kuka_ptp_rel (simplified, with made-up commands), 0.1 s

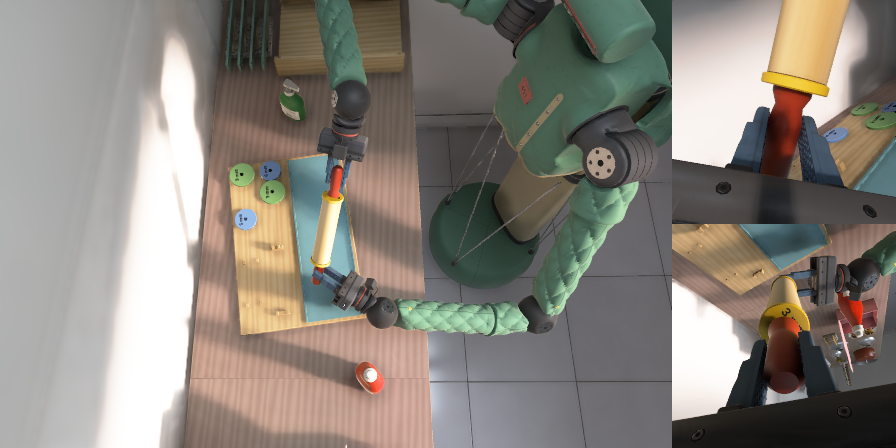R joints 108 39 -92 116 -94 59 -152, 737 27 426, 41 47 -78, -80 59 -6, 27. L joints 21 28 -16 102 -69 33 -105, 853 167 197, 57 -80 20, -56 -56 -61, 27. Torso joints 921. Base. Camera 875 544 1607, -8 -33 -94, -93 37 -5

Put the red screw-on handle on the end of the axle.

R: PTP_REL {A1 -0.17, A2 -0.02, A3 0.16, A4 -0.07, A5 0.06, A6 0.22, A7 11.64}
R: GRIP(0.0)
L: GRIP(0.0)
